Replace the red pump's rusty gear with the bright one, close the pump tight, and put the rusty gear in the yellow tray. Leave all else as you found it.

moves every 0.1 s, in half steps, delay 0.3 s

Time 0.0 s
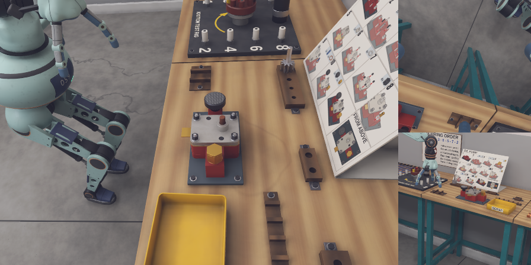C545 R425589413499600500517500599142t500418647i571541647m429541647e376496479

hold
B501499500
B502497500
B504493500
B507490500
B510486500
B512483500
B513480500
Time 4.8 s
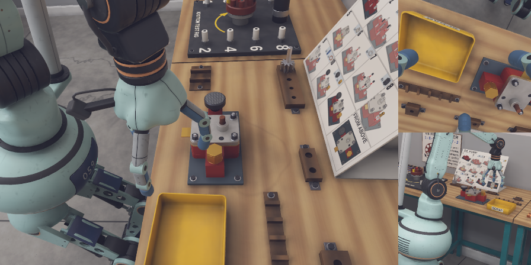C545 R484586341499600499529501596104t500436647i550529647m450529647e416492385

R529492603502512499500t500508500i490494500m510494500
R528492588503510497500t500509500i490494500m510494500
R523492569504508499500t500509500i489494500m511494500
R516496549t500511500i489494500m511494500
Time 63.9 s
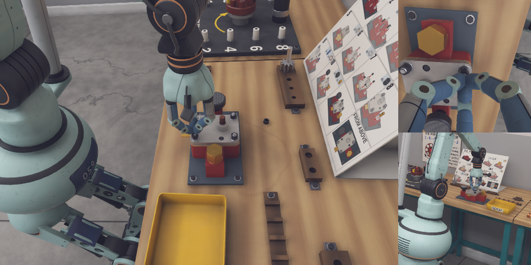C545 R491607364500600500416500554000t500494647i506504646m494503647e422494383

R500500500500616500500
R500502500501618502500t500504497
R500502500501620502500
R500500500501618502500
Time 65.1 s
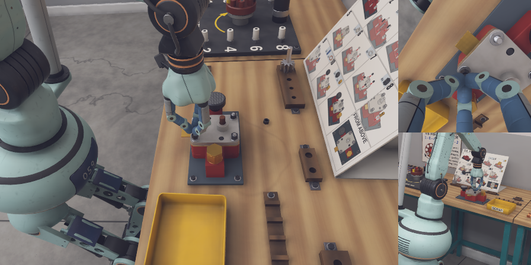C545 R491607364500600500600500492000t500493647i507504646m493504647e423494383

R500500500502618499500
R500500500502618499500
R500500500501618502500
R500500500501618502500
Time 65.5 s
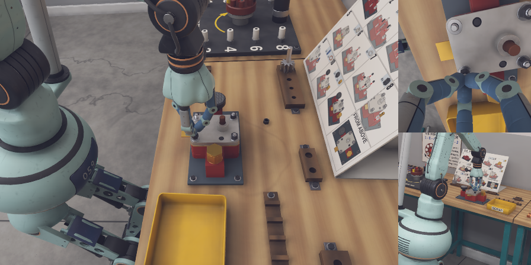C545 R491607364500600500556500417000t500493647i507504646m493504647e423494383

R500500500500620500500
R500500500500618500500
R500500500501618502500
R500502500501616502500
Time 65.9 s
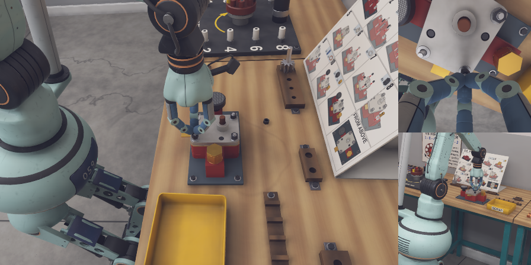C545 R491607364500600500470500405000t500493647i507504646m493504647e423494383

R500508500500618500500
R500514500500600500500
R500520500500520500500
R500524500499430498500i495497498
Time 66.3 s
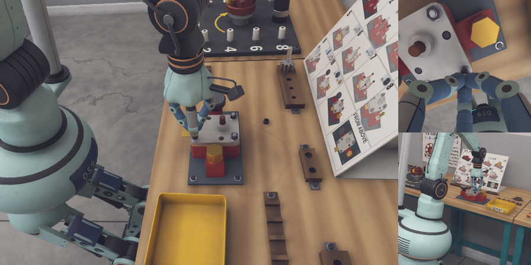C545 R491607364500600500407500464000t500493647i507504646m493504647e423494383

R500522500499390498500i496497498m504499498
R502522499498380501500t500506497i494496497m506498497
R503522500498380501500t500511495i489493494m512495494
R500522500500380500500t500513493i487492492m514493492
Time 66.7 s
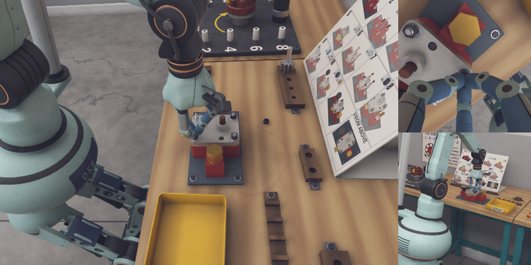C545 R491609364501600500409501460000t500492647i506504646m494502646e424494383

R500520500500378500500
R500520500500378500500t500512494
R500520500498378501500m515492493
R500520500498378501500t500512494
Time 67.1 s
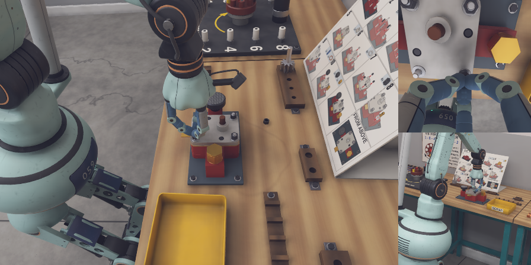C545 R491610364501600500474500403000t500494646i505504645m494503645e424494383

R500520500501378502500
R500520500501378502500
R501520502498380501500
R500520503498378501500
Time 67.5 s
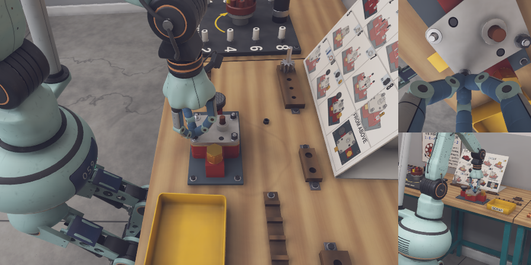C545 R491609364501600500569500427000t500494647i505504645m494502645e424494383

R498520501500378500500m514493492
R498520501500382500500
R498520501500378500500
R498520501500380503500
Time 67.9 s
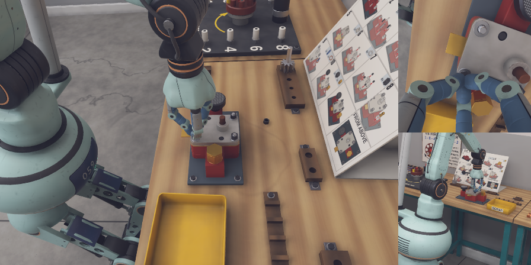C545 R491609364501600500600499497000t500494647i505504645m494502645e424494383

R498520501500380503500
R498520501498378501500
R498520501498380501500
R498520501498380501500
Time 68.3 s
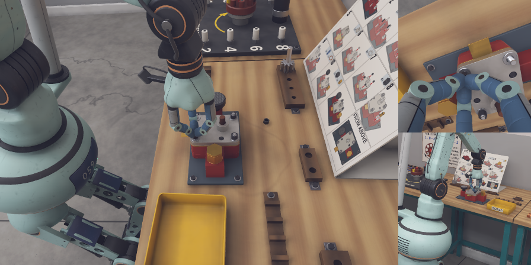C545 R491609364501600500565500576000t500494647i505504645m494503645e424494383

R498520501500378503500
R497520500500378503500
R499520498500378500500
R497518500500388500500
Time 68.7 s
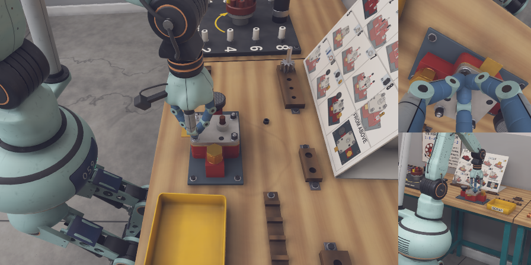C545 R491609364501600500481500598000t500494647i505504645m494502645e424494383

R497502500498430501500
R500486500498474501500
R500484500
R498490501500498500500
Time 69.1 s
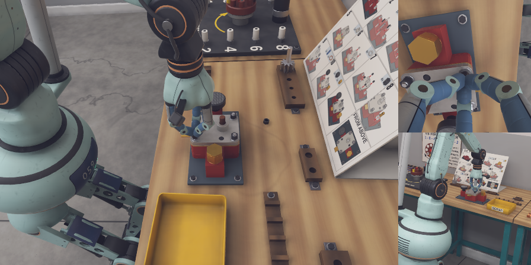C545 R491609364500600500413500550000t500493647i505504646m494503646e424494383

hold
hold
R502500499500550500500
R500500500500600500500
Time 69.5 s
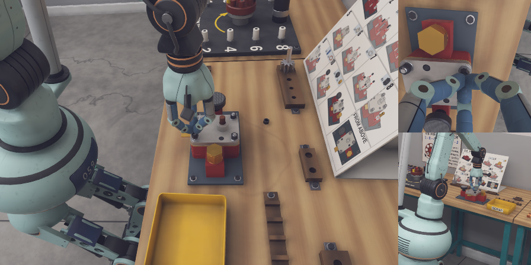C545 R491607364500600500412500548000t500494647i505504646m494503646e422494383

R500500500501616502500t500510495i490493494m511494494
R500500500501616502500t500504498i497497498m505498498
R500500500500618500500
R500500500500620500500i497497498m505498498
